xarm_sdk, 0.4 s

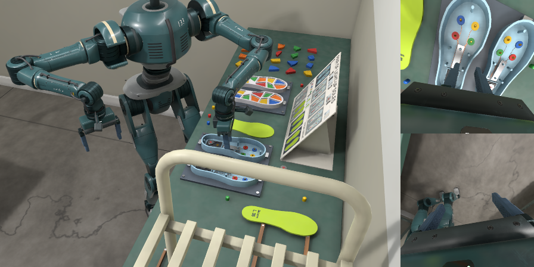R 307 -383 972, -1 0 -100, -2 -100 0, 110. L 503 26 914, 7 8 -99, 72 -69 0, 36. Base. Camera 1347 -596 1850, -65 39 -65, 53 85 -2
right.set_servo_cartesian([307.1, -382.9, 972.2, -179.9, 0.7, -1.0])
right.set_gripper_position(850)
left.set_servo_cartesian([502.9, 25.7, 914.0, 179.9, -6.2, 46.3])
left.set_gripper_position(276)
base.move(0.0, 0.0, 0.0)

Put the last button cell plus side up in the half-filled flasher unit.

right.set_servo_cartesian([307.1, -382.7, 972.4, -179.9, 0.7, -1.0])
left.set_servo_cartesian([591.1, 73.6, 908.5, 179.5, -13.3, 37.1])
base.move(0.1, -0.1, 0.0)
